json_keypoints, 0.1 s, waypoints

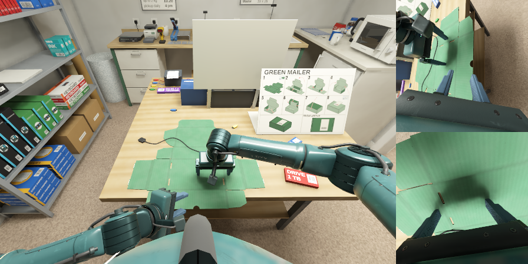R 472 -60 16, 18 0 -98, -1 100 0, 104. L 333 47 60, 57 -48 -67, -70 15 -70, 40. Base. Head 0 43. Camera 110 0 560, 73 0 -68, 0 -100 0
{"right": {"points": [450.8, -59.9, 134.5, 472.9, -121.6, 16.3, 471.6, 2.6, 16.5]}, "left": {"points": [265.0, 104.4, 139.8, 312.1, 51.4, 38.5, 354.0, 42.4, 80.5]}, "base": [0.0, 0.0, 0.000], "head": [0.000, 0.749]}

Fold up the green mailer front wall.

{"right": {"points": [450.4, -60.9, 124.0, 471.8, -123.9, 6.2, 470.4, 1.4, 5.5]}, "left": {"points": [264.3, 95.7, 83.7, 316.7, 36.7, -11.6, 359.4, 37.1, 30.6]}, "base": [0.0, -0.2, 0.000], "head": [-0.010, 0.747]}
